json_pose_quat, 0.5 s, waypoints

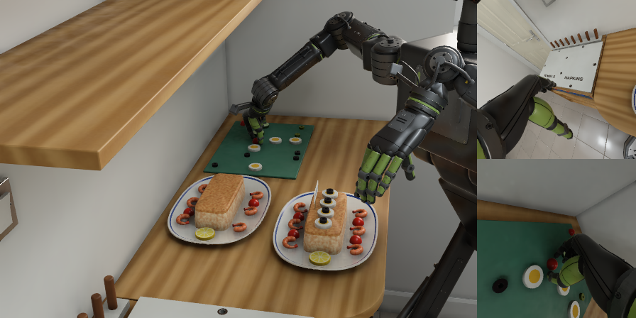R 147 -695 25, -18 1 -98, -9 -100 1, 21, tips 15 22 125, 16 71 126, 6 43 74, -10 41 66, -21 39 59. L 430 177 317, 0 0 -100, -100 0 0, 96, tips 15 12 123, 21 -106 124, 4 -106 125, -13 -107 122, -28 -104 102. Base. Camera 1171 915 858, -46 -78 -43, -85 52 -4
{"right": {"position": [0.147, -0.695, 0.025], "rotation": [0.000, 0.995, -0.044, -0.092], "gripper": 0.021, "thumb": [0.015, 0.022, 0.125], "index": [0.016, 0.071, 0.126], "middle": [0.006, 0.043, 0.074], "ring": [-0.010, 0.041, 0.066], "little": [-0.021, 0.039, 0.059]}, "left": {"position": [0.430, 0.177, 0.317], "rotation": [0.000, 0.707, -0.707, 0.000], "gripper": 0.096, "thumb": [0.015, 0.012, 0.123], "index": [0.021, -0.106, 0.124], "middle": [0.004, -0.106, 0.125], "ring": [-0.013, -0.107, 0.122], "little": [-0.028, -0.104, 0.102]}, "base": [0.000, 0.000, 0.000]}

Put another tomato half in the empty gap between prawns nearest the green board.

{"right": {"position": [0.146, -0.695, 0.023], "rotation": [0.000, 0.995, -0.044, -0.090], "thumb": [0.015, 0.023, 0.124], "index": [0.014, 0.071, 0.126]}}
